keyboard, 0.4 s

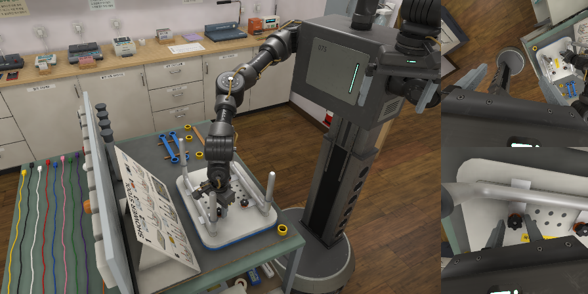R -10 813 679, 0 100 1, -71 0 70, 41. L 385 319 574, 0 100 0, -96 0 29, 110. Base. Camera 876, 0 61 79, 100 1 0

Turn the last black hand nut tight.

R> e27 x21
